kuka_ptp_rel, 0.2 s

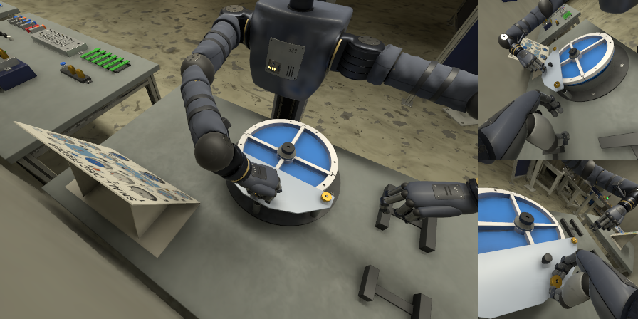R joints 89 -10 -81 38 118 -86 -76, 546 141 131, 0 -1 -100, -56 83 0, 18, tips 16 30 124, 24 63 124, 5 63 124, -9 40 59, -21 40 54. L joints 93 84 -83 87 125 -88 -69, 440 451 172, 0 0 -100, -26 96 0, 36, tips 15 -21 124, 24 -72 126, 6 -72 126, -10 -40 66, -21 -39 59. Torso joints 604. Base. Camera 815 230 641, -52 -30 -80, -51 86 1

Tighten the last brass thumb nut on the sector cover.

R: PTP_REL {A1 1.28, A2 6.81, A3 -4.31, A4 13.72, A5 -0.60, A6 12.70, A7 18.28}
R: GRIP(2.8)
R: SET_ring({ring_x 0.1, ring_y 0.9, ring_z -1.7})
R: SET_little({little_x -0.4, little_y 1.0, little_z -2.0})
L: PTP_REL {A1 -0.38, A2 -0.05, A3 0.43, A4 -0.33, A5 0.04, A6 -0.20, A7 -0.18}
L: GRIP(36.4)
SET_torso({t1 -0.9})
